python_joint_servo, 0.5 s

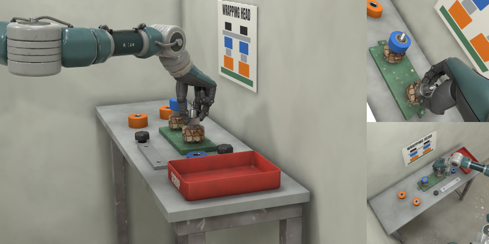R joints 67 86 -71 96 88 -49 0, 520 -439 82, -1 0 -100, 99 17 -1, 25, tips 15 24 124, 23 64 125, 6 64 125, -9 40 60, -21 40 54. Torso joints 632. Base. Camera -349 -1557 455, 58 77 -26, 79 -61 -3
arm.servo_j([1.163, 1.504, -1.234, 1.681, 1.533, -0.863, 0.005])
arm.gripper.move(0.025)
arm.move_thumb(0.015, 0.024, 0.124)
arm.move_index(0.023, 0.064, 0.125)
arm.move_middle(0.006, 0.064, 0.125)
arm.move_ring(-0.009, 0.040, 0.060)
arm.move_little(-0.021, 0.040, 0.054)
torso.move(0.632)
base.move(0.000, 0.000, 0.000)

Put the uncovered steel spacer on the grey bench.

arm.servo_j([1.274, 1.505, -1.104, 1.636, 1.504, -1.102, 0.097])
arm.gripper.move(0.010)
arm.move_thumb(0.016, 0.040, 0.121)
arm.move_index(0.022, 0.055, 0.123)
arm.move_middle(0.006, 0.056, 0.122)
arm.move_ring(-0.010, 0.041, 0.057)
arm.move_little(-0.021, 0.041, 0.052)
